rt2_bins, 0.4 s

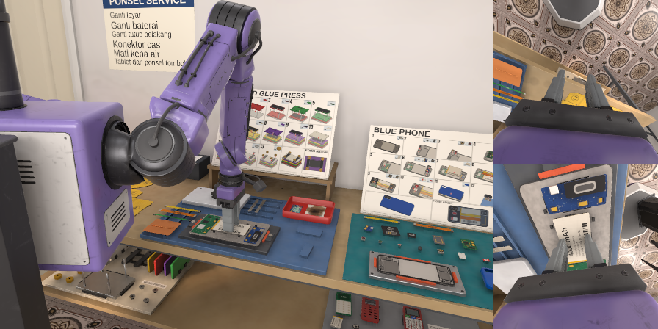R 393 -340 45, 0 0 -100, -95 30 0, 34. L 325 74 141, 0 0 -100, 0 100 0, 40. Camera -515 -399 527, 95 2 -32, 2 -100 1

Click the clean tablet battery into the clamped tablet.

0 145 147 146 128 128 128 163 128 128 128 128 128 128 146
